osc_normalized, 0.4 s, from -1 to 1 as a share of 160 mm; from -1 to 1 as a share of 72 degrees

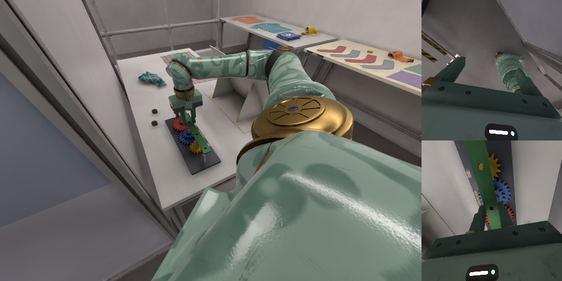R 402 -451 967, -1 -1 -100, 57 82 -1, 28. L 410 389 1098, 0 0 -100, 0 -100 0, 110. Base. Head -62 48. Camera 100 -70 1382, 31 -59 -74, -88 -47 0

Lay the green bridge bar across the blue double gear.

[0.045, 0.015, -0.051, 0.000, 0.000, 0.000, 0.73, 0.000, 0.000, 0.000, 0.000, 0.000, 0.000, -1.00, 0.000, 0.000, 0.000, 0.000, 0.000]
